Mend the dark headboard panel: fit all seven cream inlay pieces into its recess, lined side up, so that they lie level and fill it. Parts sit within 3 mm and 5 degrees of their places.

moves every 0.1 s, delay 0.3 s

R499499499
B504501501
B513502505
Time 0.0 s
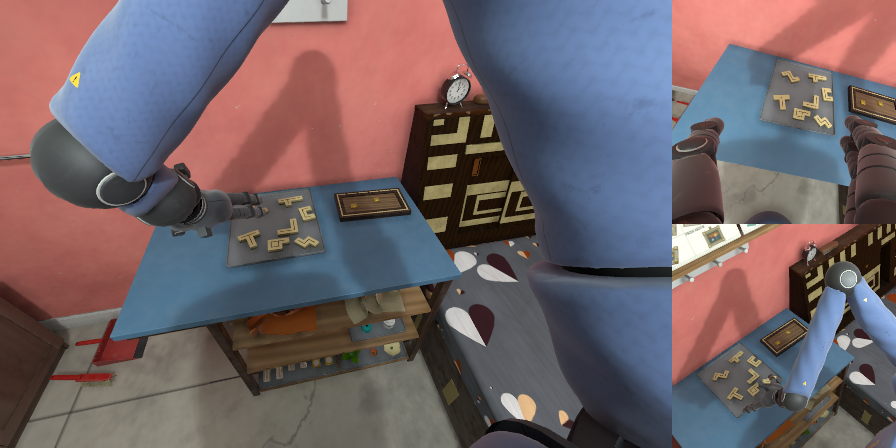C542 R432600366486573567594488532153t500408677i515590678m485590678e511462345

B524504510
B533506514
R498501501 B539507515
B539507515
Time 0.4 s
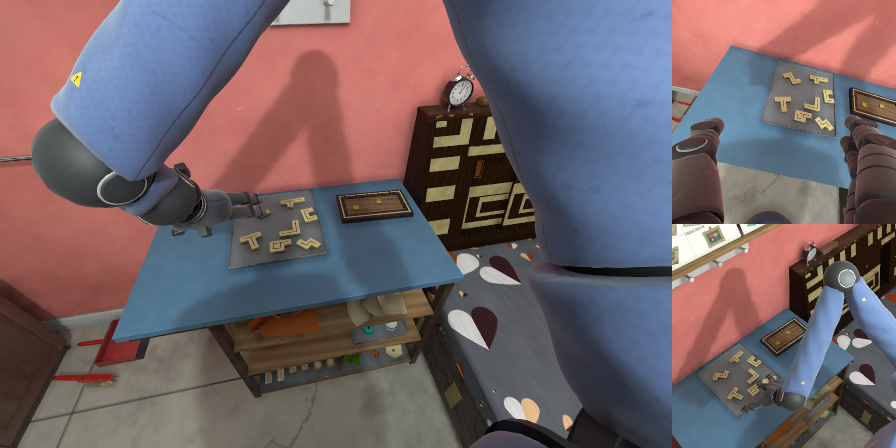C542 R432599367486572568594488532153t500408677i515590678m485590678e512463346

B535506514
B526505511
B515503506
hold
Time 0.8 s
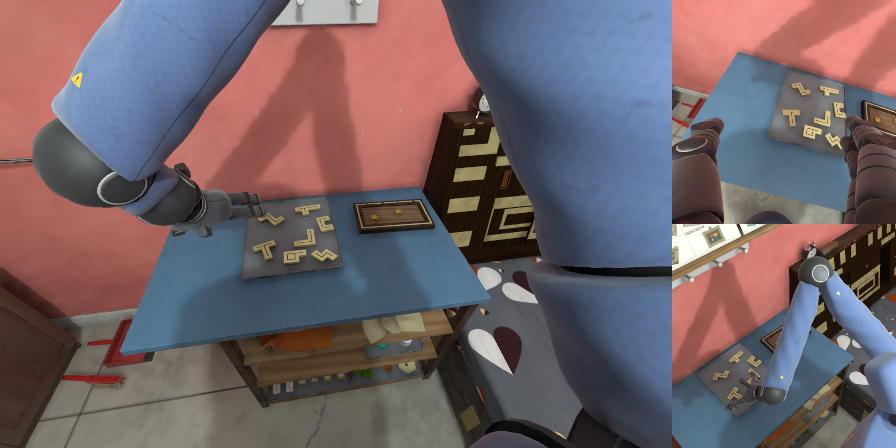C543 R432600366486573567594488532153t500408677i515590678m485590678e513463343

hold
hold
hold
hold
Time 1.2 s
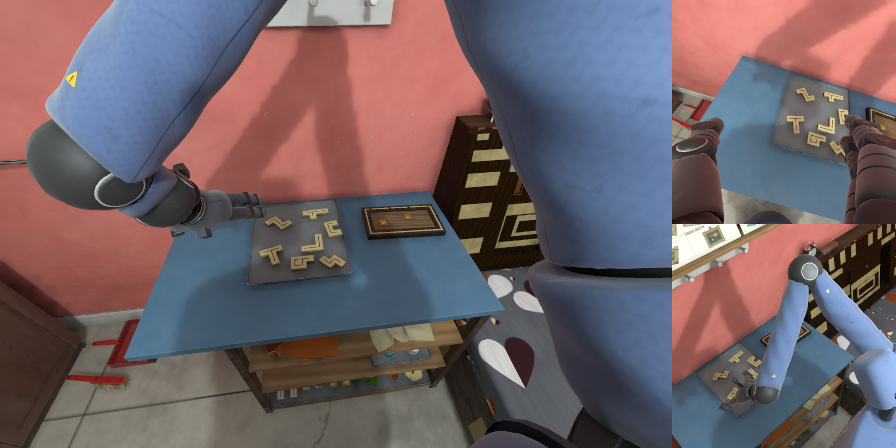C543 R433599365486573567594488532153t500408677i515590678m485590678e512462344

hold
hold
hold
hold
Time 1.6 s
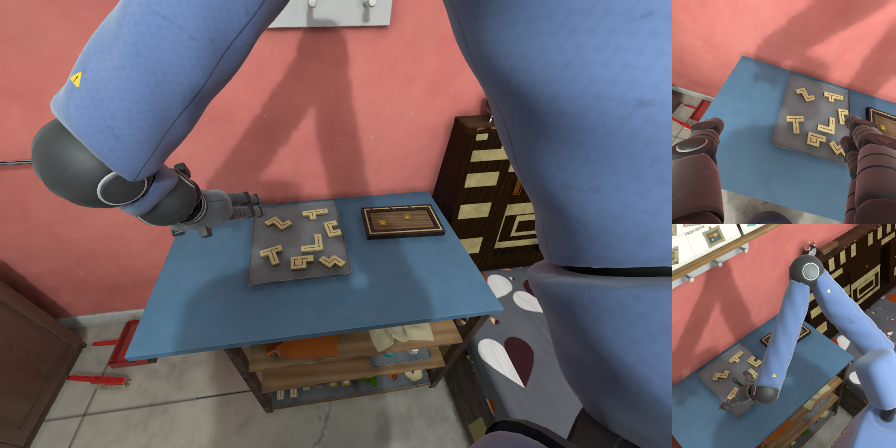C542 R432600366486573567594488532153t500408677i515590678m485590678e512463345

hold
hold
hold
hold
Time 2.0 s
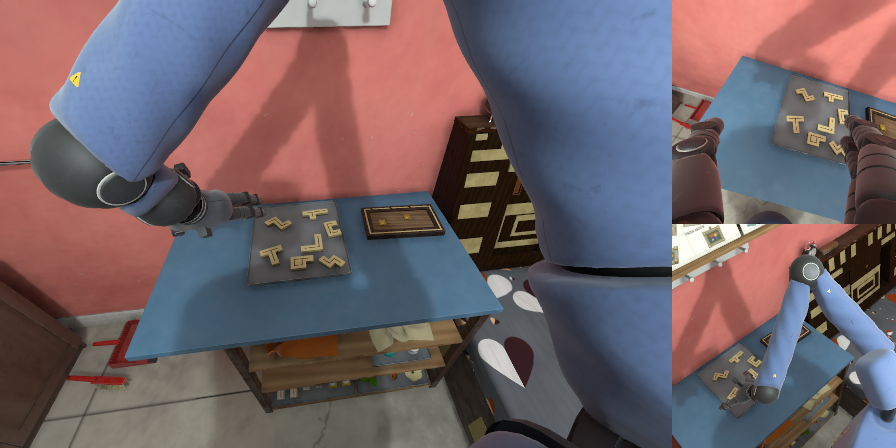C542 R432600366486573567594488532153t500408677i515590678m485590678e512462345

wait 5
Rt500501500i500499500m500499500
R500500500t500509500i500491500m500491500
R500502501499500500500t500512500i500488500m500488500
R501504502498499501500t500511499i500489499m500489499
R502506504497499501500t500508499i500490499m500490499
R502508506497499501500t500506500i500489500m500489500
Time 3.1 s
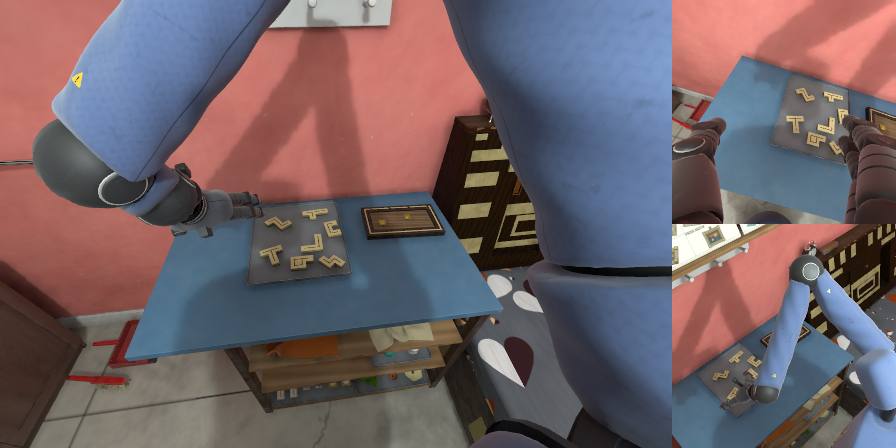C542 R433600366486573567594488532148t500414677i515584679m485584679e512463345

R502510507496499502500t500506500i500488500m500488500
R503513508495498502500t500506500i500488500m500488500
R504515509495498502500t500507500i500488500m500488500
R505516510495498502500t500508500i500488500m500488500
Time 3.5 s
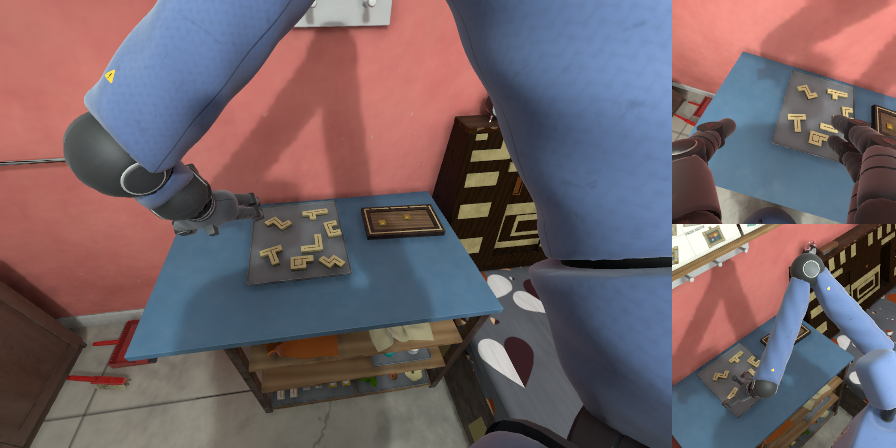C542 R433603369484575564594491534122t500425677i515570678m485570678e516466350

R504517511494498502500t500509500i500488500m500488500
R504518512494498502500t500509500i500488497m500488497e529522521
R505520512494498502500t500509500i500488492m500488492e529523520
R505521511494498502500t500510500i500487486m500487486e529525520
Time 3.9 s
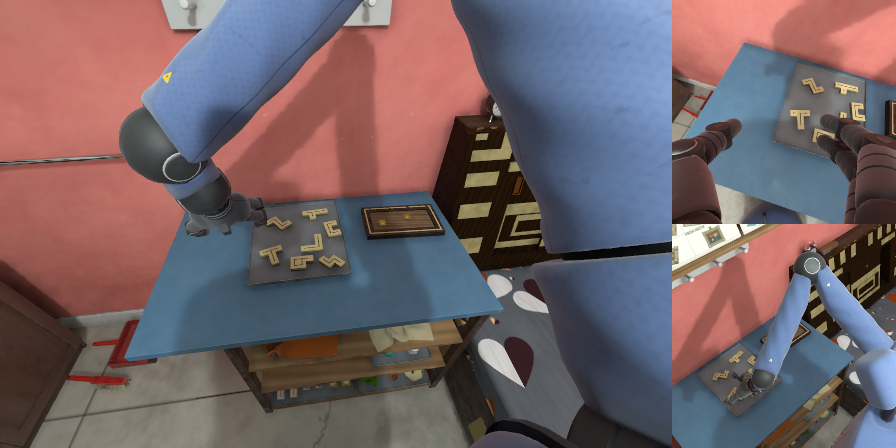C542 R435611373480580557593497537099t500434677i515555678m485555678e526473358

R504521512495498503500t500510500i500488486m500488486e529527519
R504521512495498503500t500510496i500489490m500489490e528527517
R505522512495498502500t500512490i500490496m500490496
R505522512496498501500t500512485
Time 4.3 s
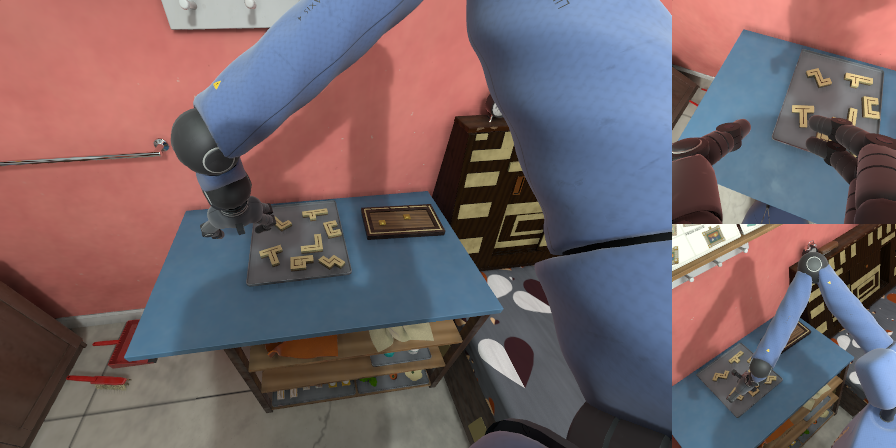C542 R437620378477584549592503539069t500446677i515537667m485537667e537482366

R504522511496498501500t500512486
R504522510496498502500t500510492i500498500m500498500
R504522510t500507497
R504521510498499501500t500506500e511519508
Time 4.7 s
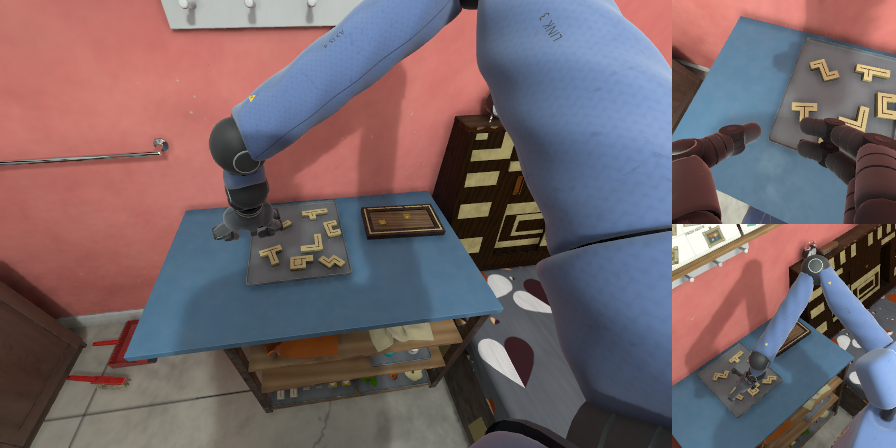C542 R439630384473586543591507542042t500462664i515526660m485526660e546492372

R503520508t500501501e508518507
R503519508t500503500
R503519507
R503517507
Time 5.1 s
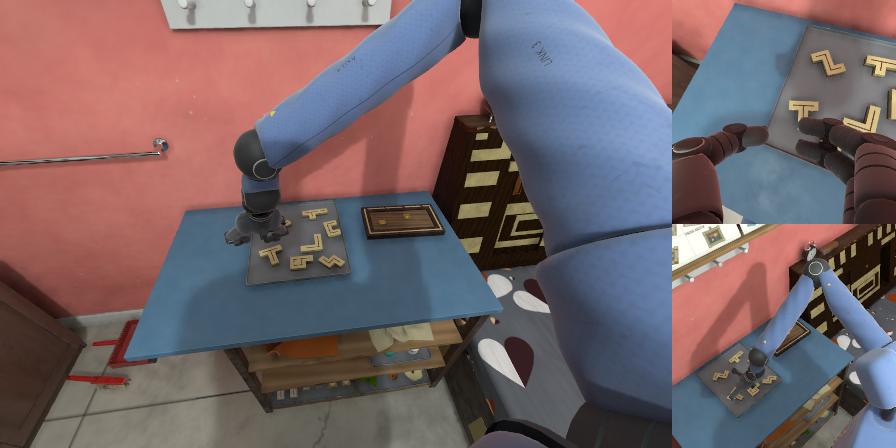C543 R441640389471588538590510543032t500471659i515525660m485525660e552501376

R503517506500499499500
R501518506498500497500
R501521504495500495500
R500522504492500493500e488513504
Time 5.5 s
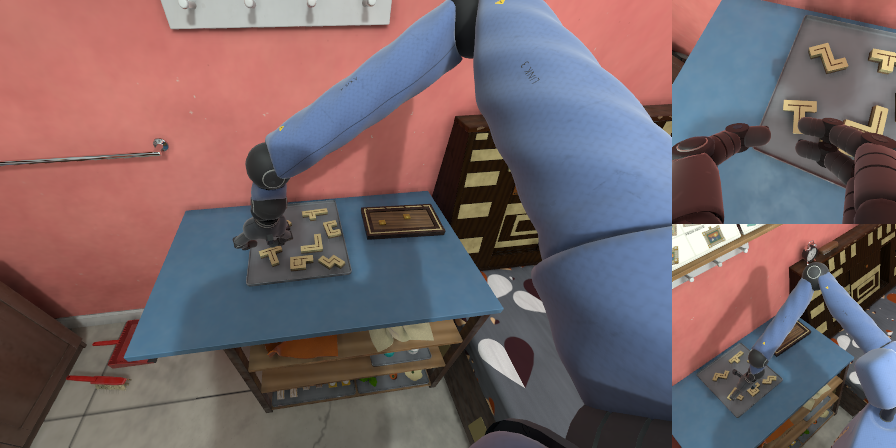C542 R443649392471588538590510543030t500473659i515525660m485525660e554508378

R500521504490500492500e485512503
R499519504488499491500e481511502
R500516503486499490500
R499511503487500490500
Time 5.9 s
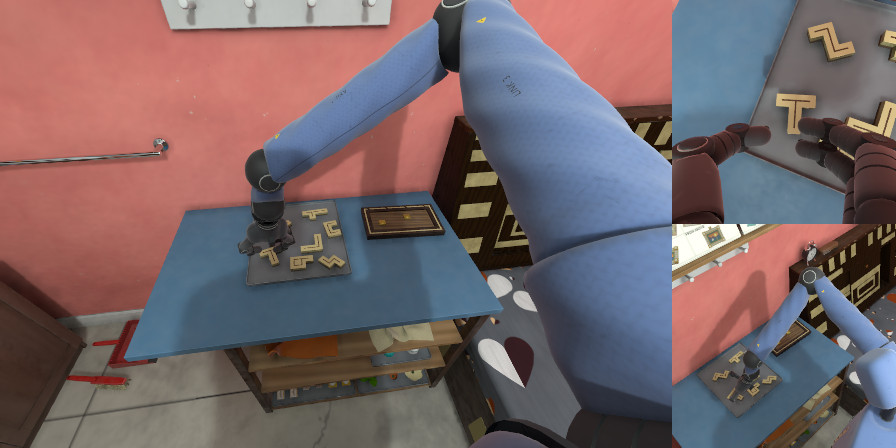C542 R444659395479593530590507543030t500473659i515525660m485525660e550514380

R499508502488500491500
R498505501490500492500
R499503501492500494500
R499502500495500496500
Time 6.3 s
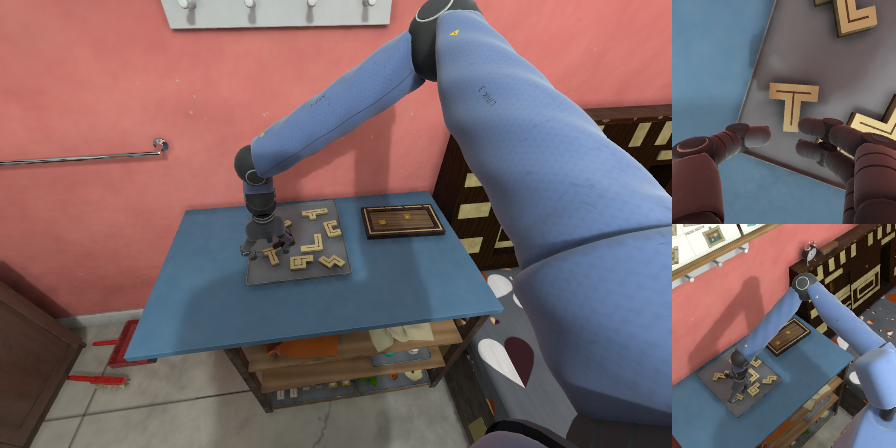C543 R444666396492599511591503542030t500473659i515525660m485525660e541518381

hold
R500499499499500499500
hold
R499499499
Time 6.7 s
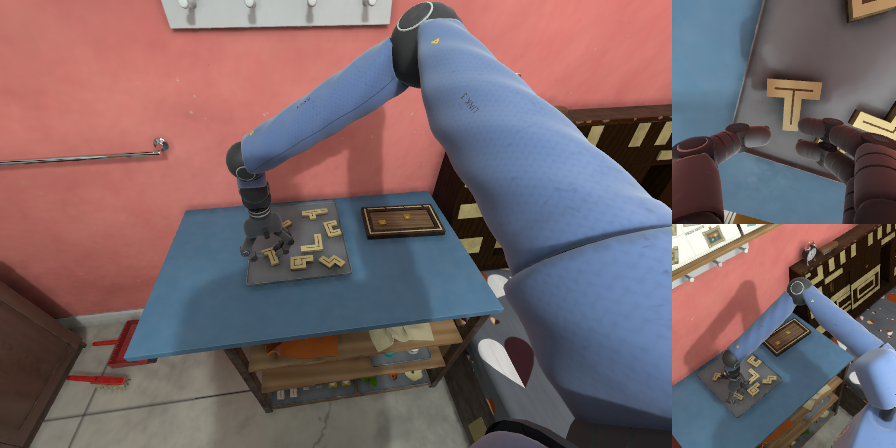C543 R445668396499600500591500542030t500473659i515525660m485525660e535520380

hold
hold
hold
hold
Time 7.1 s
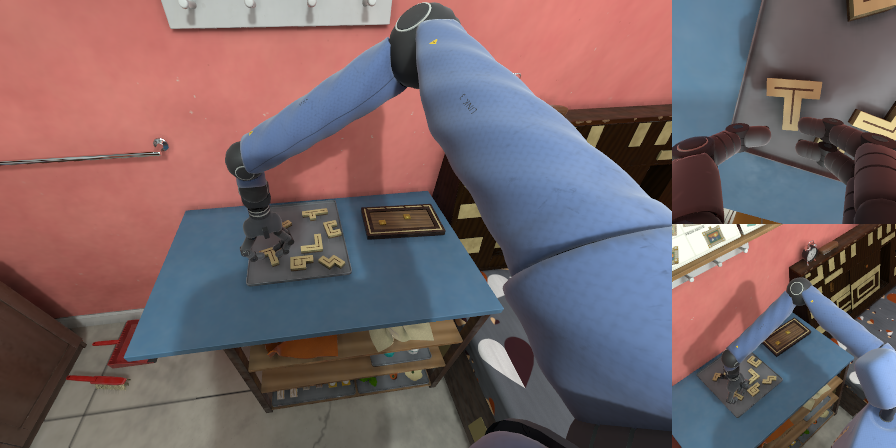C543 R444668396500600500591500542030t500473659i515525660m485525660e534521380

hold
R499498499
R499498498
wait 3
R501499501
R502500503
R503503504
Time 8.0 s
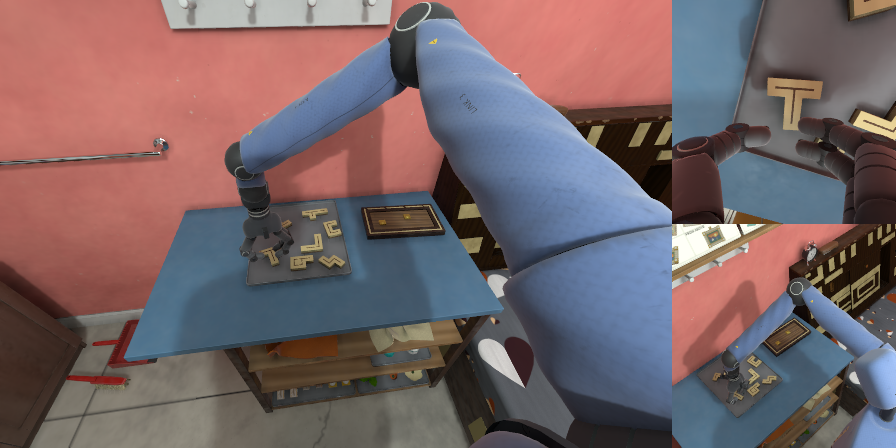C543 R444667396500600500591500542030t500473659i515525660m485525660e534520380

R503505504
R503508503501501500500
R502509501
R500510500
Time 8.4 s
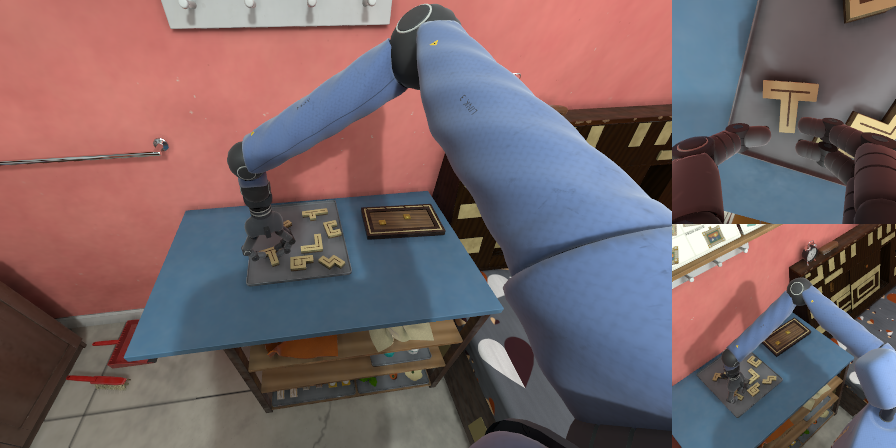C543 R446669398500600500591500542030t500473659i515525660m485525660e535521381

R499509499
R499508499
R499506499
R499503499
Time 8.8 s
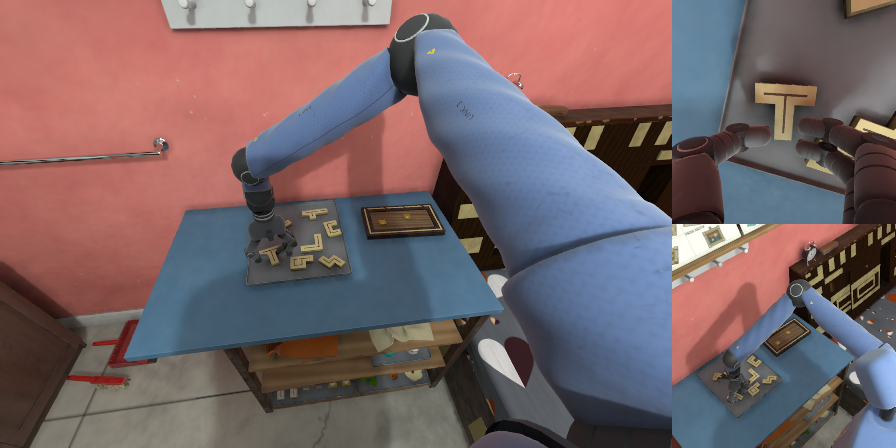C543 R446673399500600500591500541030t500473659i515525660m485525660e535524381

R499501499
R500500499
hold
hold
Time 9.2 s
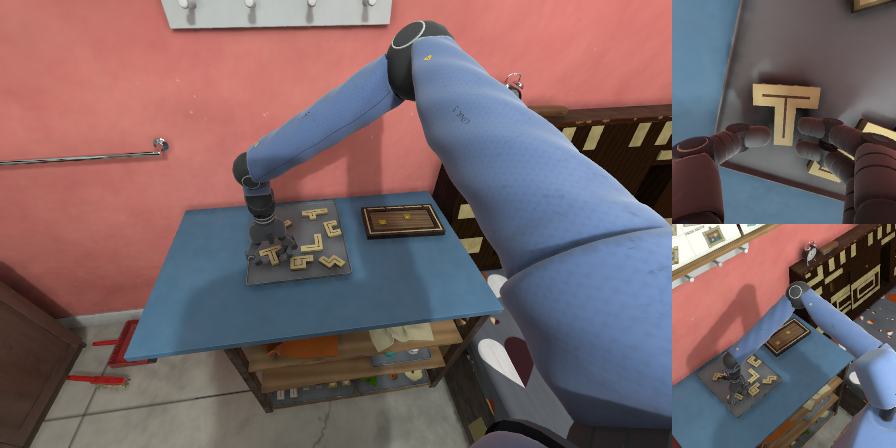C543 R446676399500600500591500541030t500473659i515525660m485525660e534526381

hold
Rt500505500i500495500m500495500
hold
Ri500495500m500495500
Rt500503500i500495500m500495500
Rt500503500i500495500m500495500
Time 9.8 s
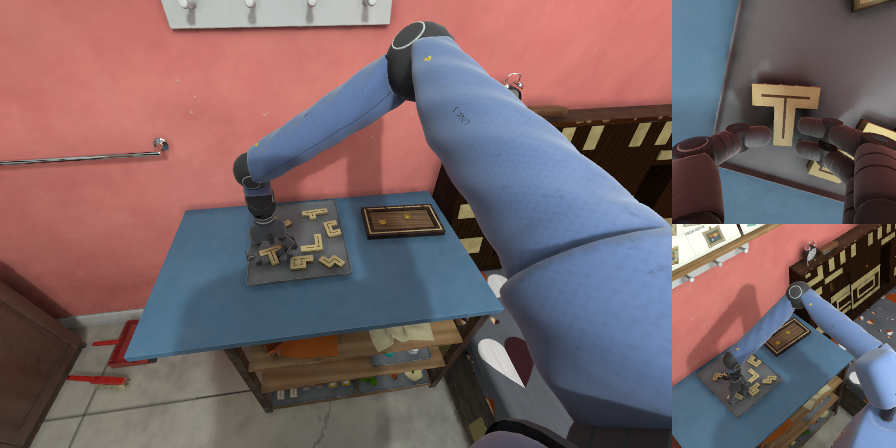C543 R446676399500600500591500541028t500474659i515524660m485524660e534527382

Rt500503500i500495500m500495500
Rt500500498i500499499m500499499
Rt500502497i500498498m500498498
Rt500504496i500497497m500497497
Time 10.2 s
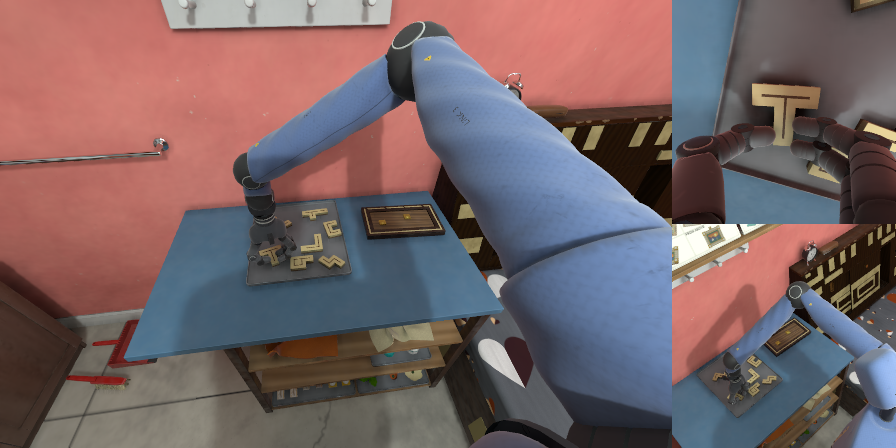C543 R446676399500600500591500541018t500478660i515518661m485518661e534526382

Rt500505497i500497498m500497498
Rt500506497i500496498m500496498
Rt500506498
hold
hold
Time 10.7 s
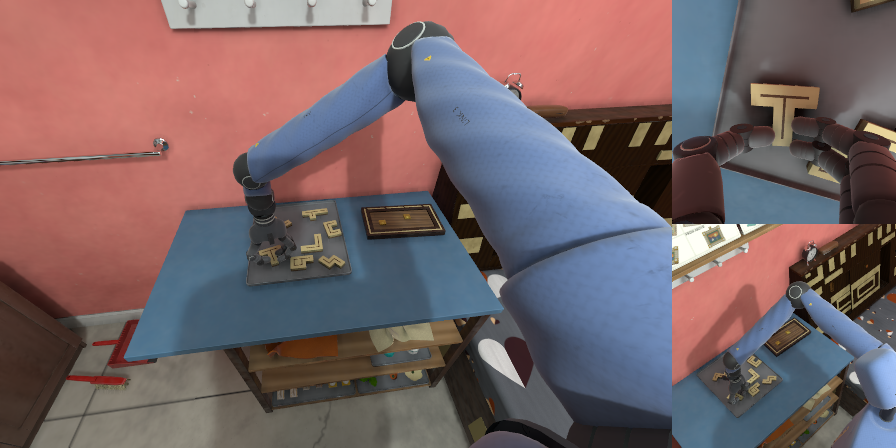C543 R446676399500600500591500541018t500478659i515518660m485518660e534527382

R499494499
R500488499
R503481500
R508478503
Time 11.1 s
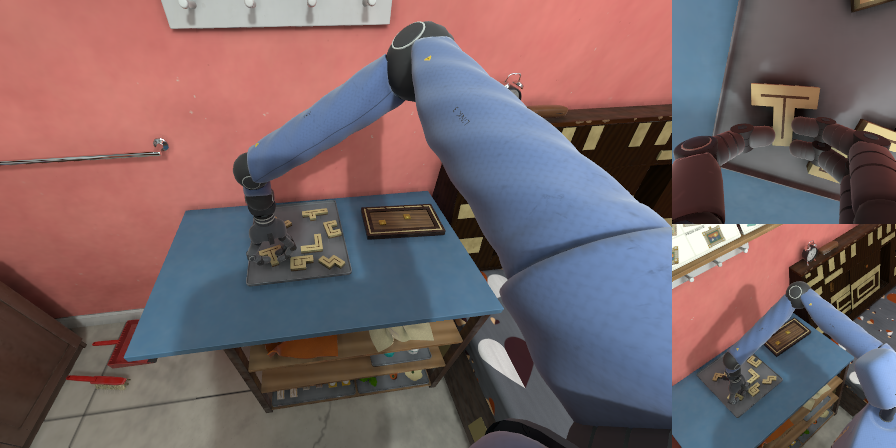C543 R446676399500600500591500541018t500478659i515518660m485518660e534527382

R518480508500502500500
R529486512500503500500
R541492517500503500500e539502503
R549496520499504500500e549511504
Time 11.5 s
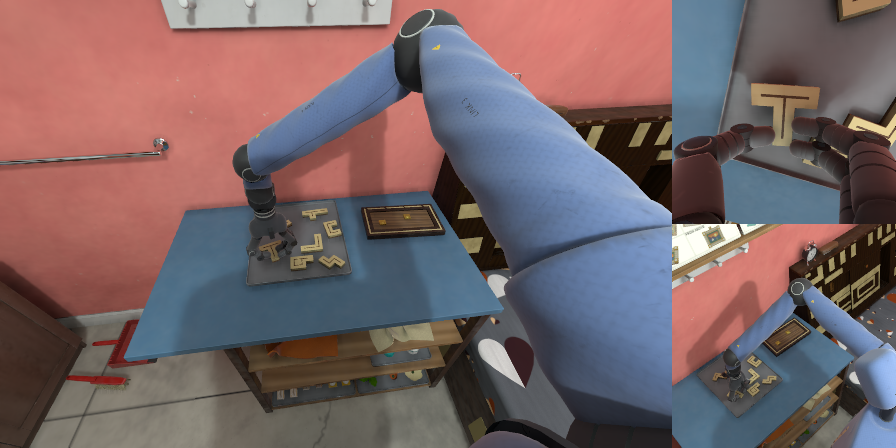C543 R448669399500600501591500541018t500478659i515518660m485518660e537522381

R556499523499505500500e551510502
R560499525500505499500
R563498526501506499500
R565498527500506499500
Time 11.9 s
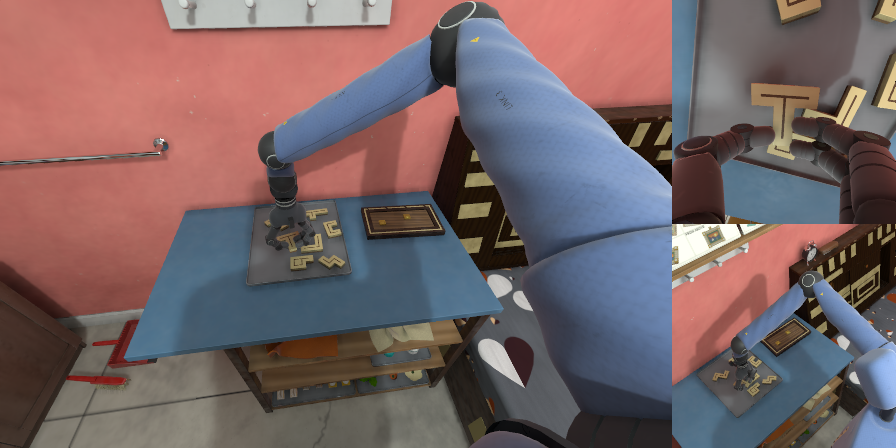C542 R465666406500600500593500536018t500478659i515518660m485518660e554521382

R566498528500506500500
R566499528500506500500
R564499527501505499500e552520490
R562498525501505499500e551530490
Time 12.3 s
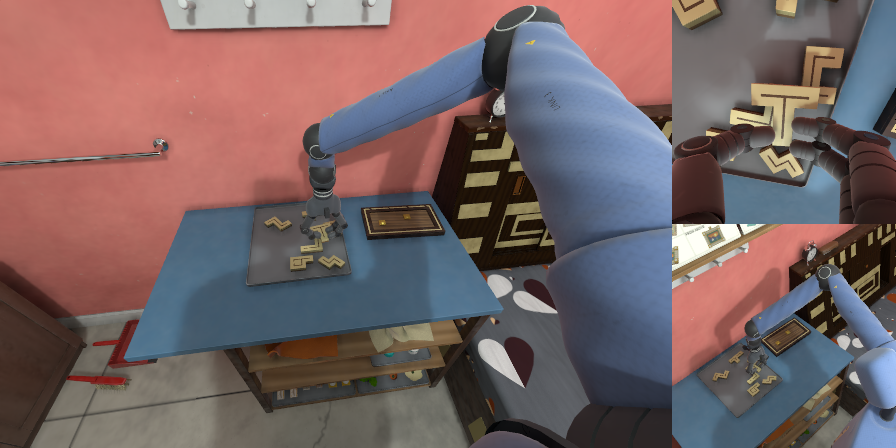C543 R492666418500600500596500529018t500478659i515518660m485518660e576522380

R559499524500505499500e543522489
R555498523500505499500e530509490
R549498521500505499500e524506491
R544497519501504499500e525514491
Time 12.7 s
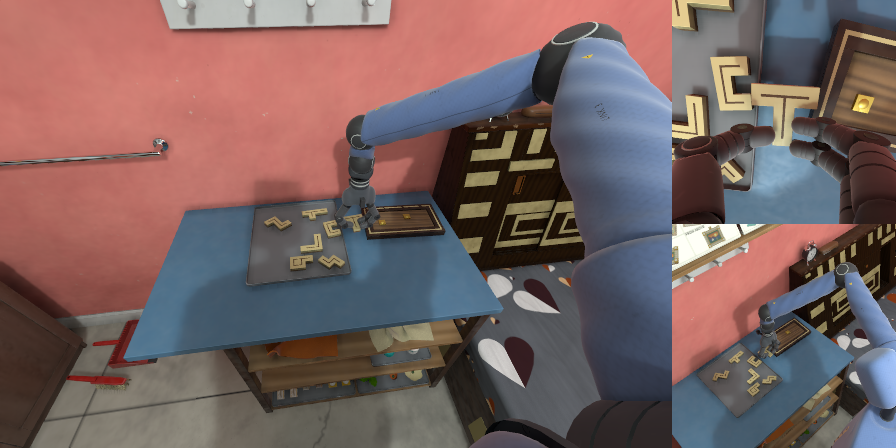C543 R520666430500600500598500520017t500478659i515518660m485518660e600528375

R540499516501503499500e522516492
R536499514500503500500
R530499512500503500500
R525500510501502499500
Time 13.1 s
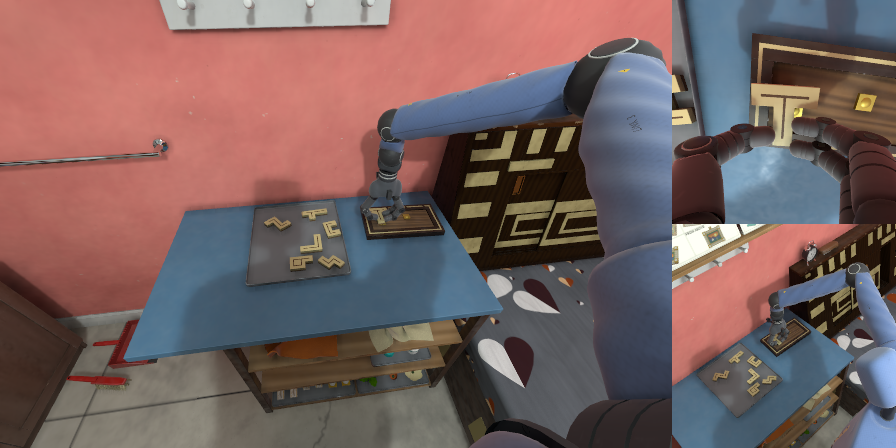C543 R542666439500600500599500514017t500478659i515518660m485518660e612532370

R518501507501502499500
R514501506
R511501504
R507500502
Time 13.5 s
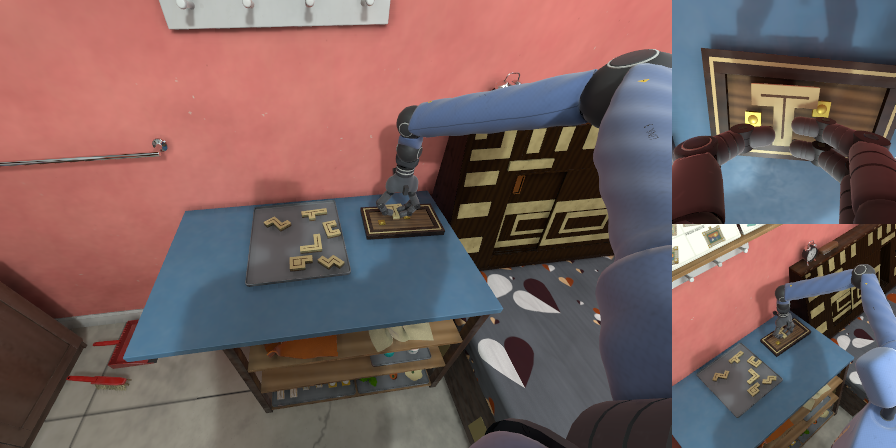C543 R556666445500600500600500510017t500478659i515518660m485518660e618534367

R504499501
hold
R500499499500501500500
hold
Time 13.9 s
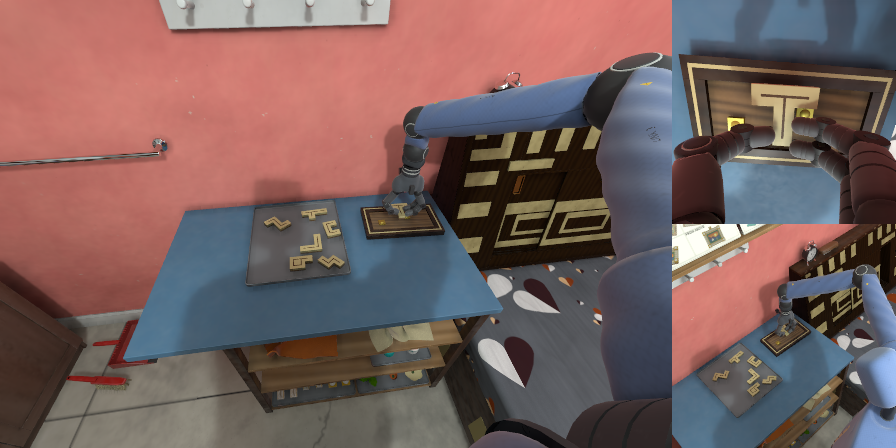C543 R561667447500600500600500509017t500478659i515518660m485518660e620535367

hold
hold
hold
hold
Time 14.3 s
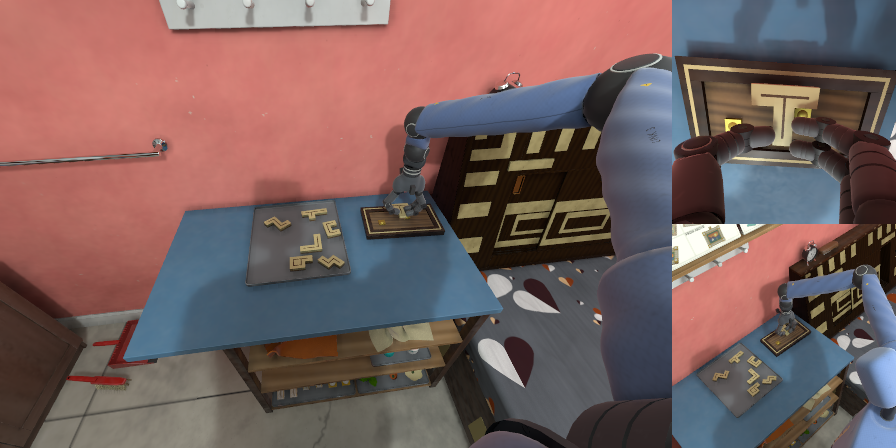C543 R562668448500600500600500508017t500478659i515518660m485518660e620535367

hold
R500498498
R501498496500500501500t500506496i500496499m500496499
R501499496
R501500496
R499502497
R499503498
R499504499
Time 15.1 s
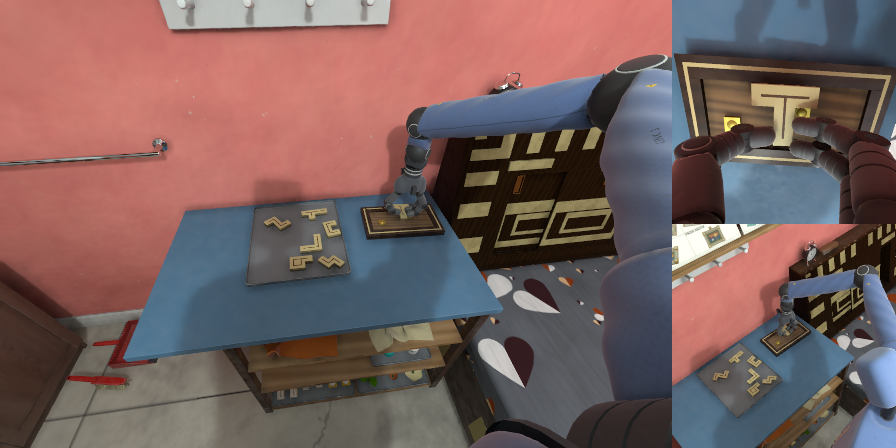C543 R562668447499600500600501508018t500479659i515518661m485518661e621536366

R500504499
R499504499
R499504499
R499503499
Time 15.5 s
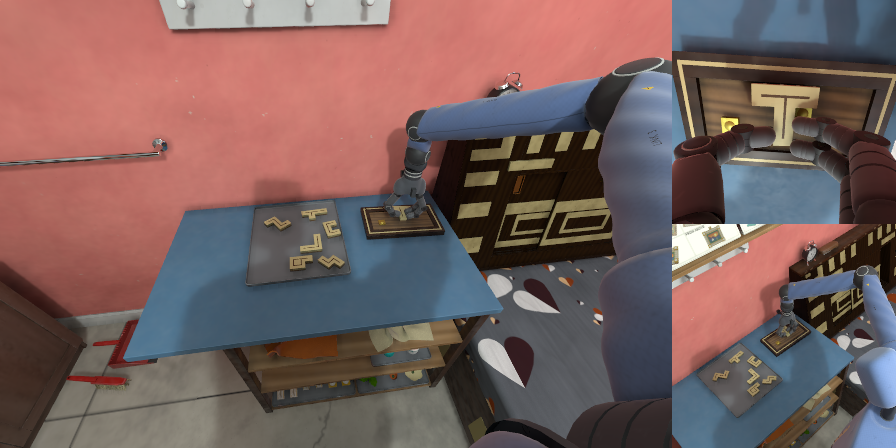C543 R562670447499600500600501508018t500479658i515518661m485518661e621537366

R500502499
R500501499
hold
hold
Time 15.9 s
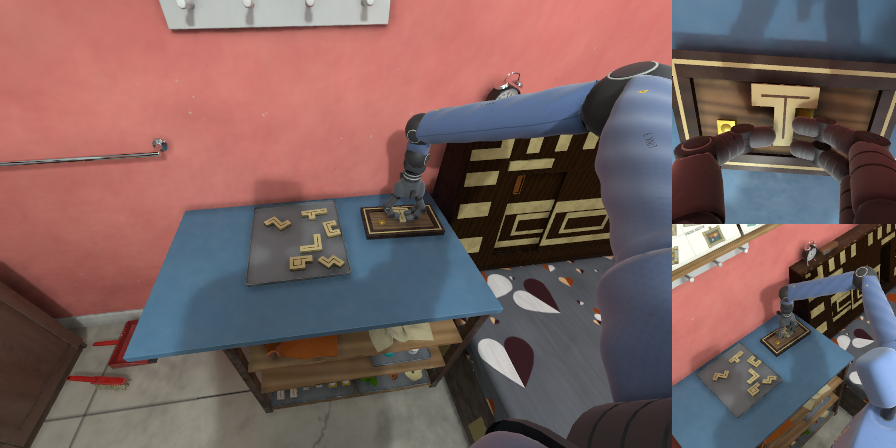C543 R562672447499600500600501508018t500479658i515518661m485518661e621538367

hold
Rt500503499i500497499m500497499
R499498499500500501500t500501500i500499500m500499500
Rt500499500i500502500m500502500
Rt500497500i500503500m500503500
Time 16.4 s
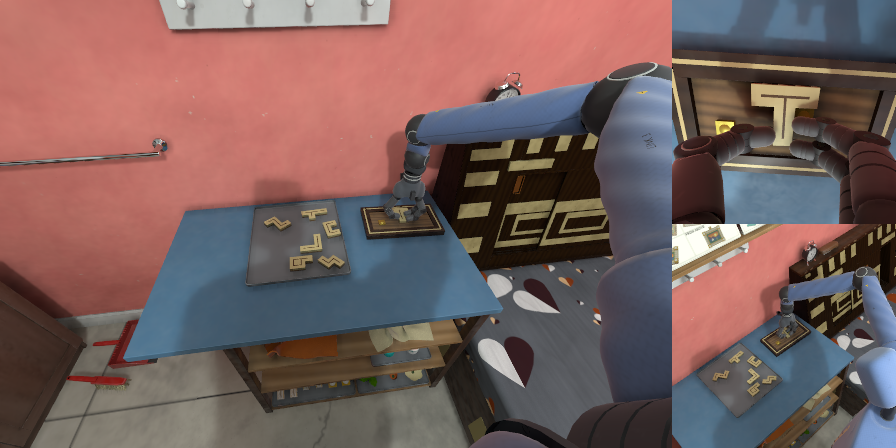C543 R563673447499600500600501508018t500478659i515518661m485518661e621538367

Rt500495500i500505500m500505500
Ri500506500m500506500
hold
Rm500503499
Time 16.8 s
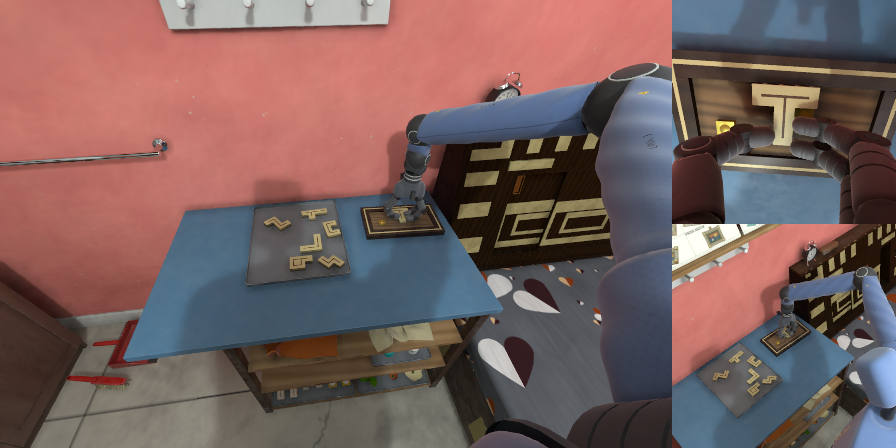C543 R562673447498600500600502508020t500477659i515519661m485519661e621538366

Rm500501499
hold
hold
Ri500500499
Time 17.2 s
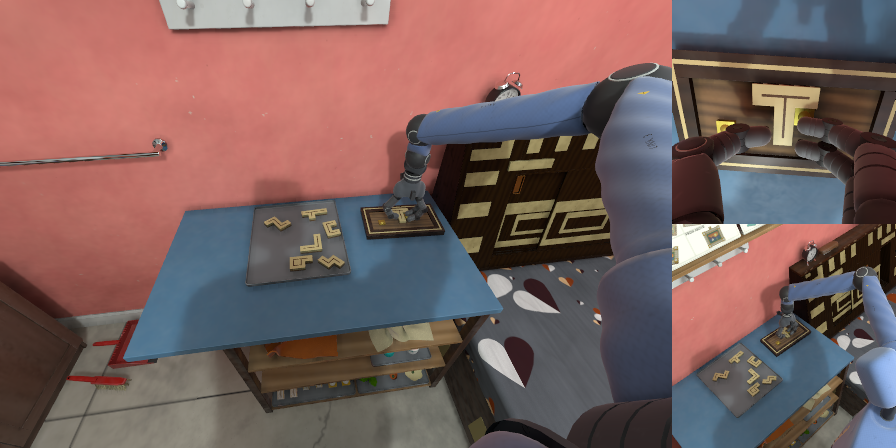C543 R562673447498600500600502508030t500473659i515525661m485525660e621538366

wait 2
R499493498
R499486498
R495479499502501500500
R490475498504502499500
R479477497507505499500e501490498
R466483496511508501500e502494498
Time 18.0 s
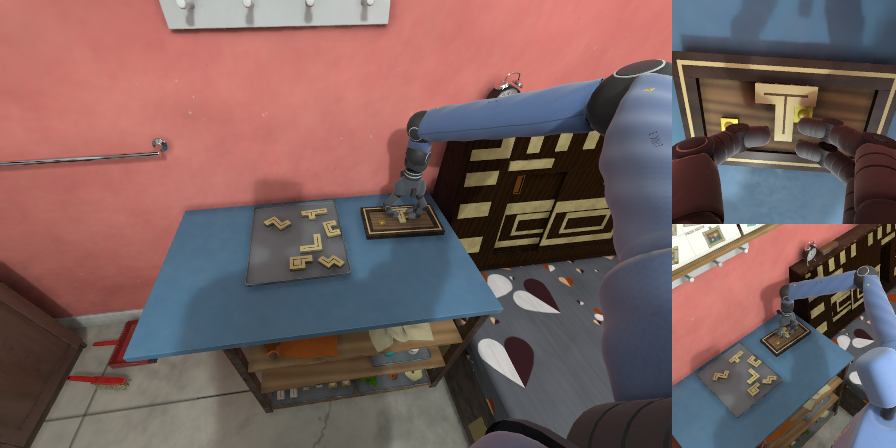C543 R562669446498600500600502508030t500473659i515525660m485525660e622537366

R454491495514511502500
R446496495516512504500
R439499494517513506500
R435500494517514509500e486515510
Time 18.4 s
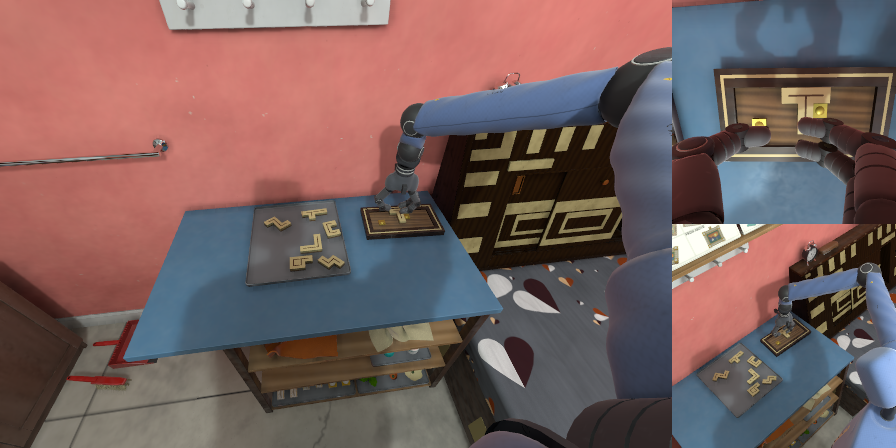C543 R551662446499599514600502499030t500473659i515525660m485525660e623533364

R431499495515515511500e479515513
R430500494512515513500e474517515
R430500495508514514500e470518516
R432499496503513513500e464516517
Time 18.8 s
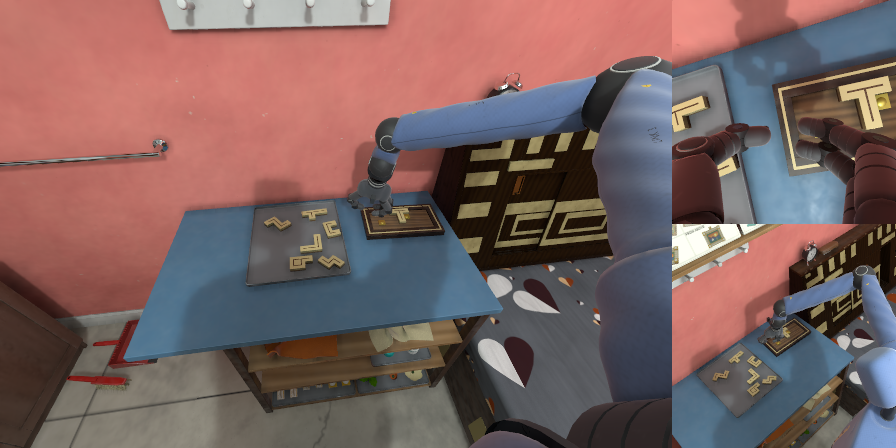C543 R525661445495593538597514480030t500473659i515525660m485525660e619536368

R434498497500512512500e463515515
R437500496498511511500e461517515
R442501497495510510500e460514514
R447504498492510507500
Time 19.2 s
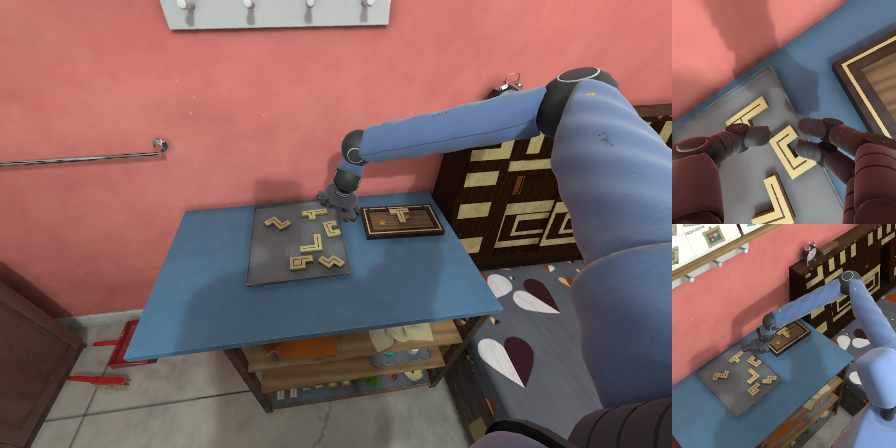C543 R495661444487587547586533462030t500473659i515525660m485525660e605542375

R452507499489509504500
R457511498486508501500
R464511499484507498500
R469511500483506495500
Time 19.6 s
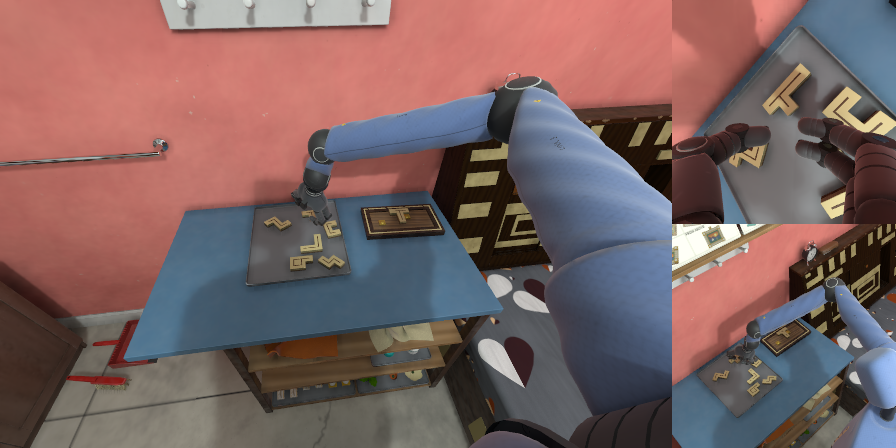C543 R471663444483589542574539446030t500473659i515525660m485525660e586547381

R475510500483505493500
R480507500484504493500
R486504500487503494500
R490503500490502495500e452500497
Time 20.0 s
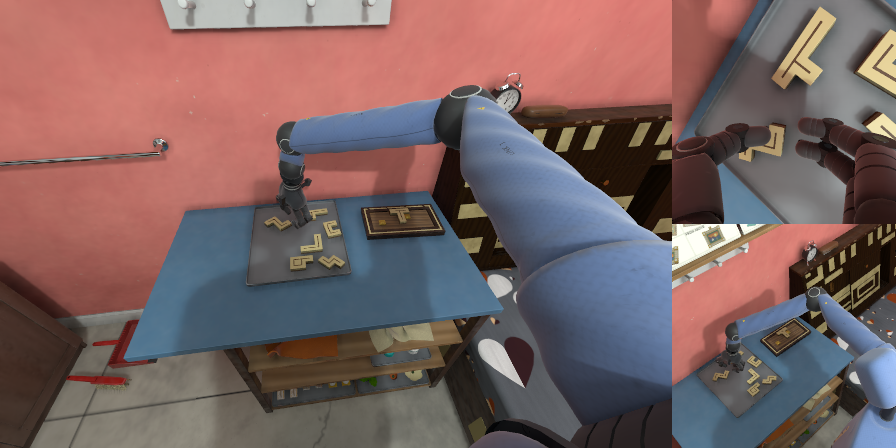C543 R456669443490598520569521431030t500473659i515525660m485525660e563552385

R494502499494501496500e463495497
R496499499497500498500e477495498
hold
hold
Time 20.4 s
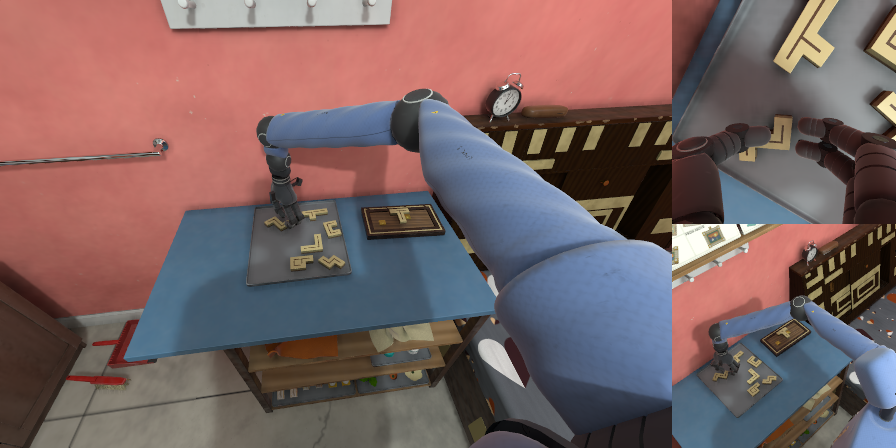C543 R451672443499600501567502426030t500473659i515525660m485525660e541553384

hold
hold
hold
R500499499
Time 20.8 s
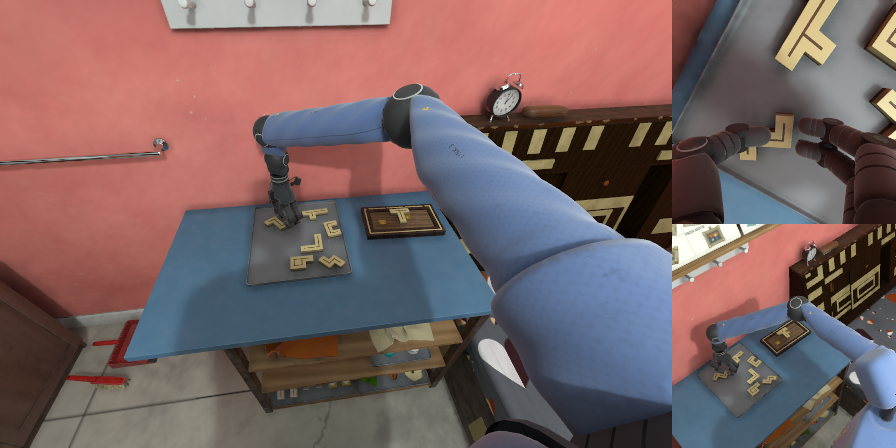C543 R451672443500600500567500426030t500473659i515525660m485525660e536551384

R501500499
R501503499
R500505498
R500506498
R500506499
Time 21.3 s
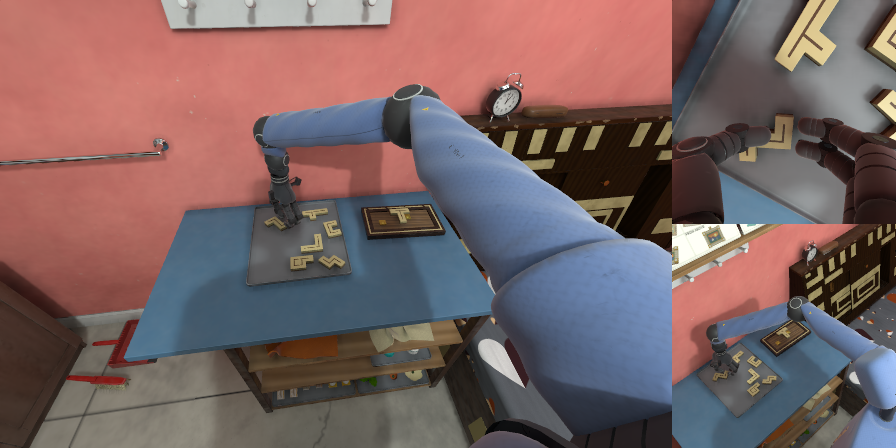C543 R451672443500600500567500426030t500473659i515525660m485525660e536551384

R499505499
R499502499
hold
hold
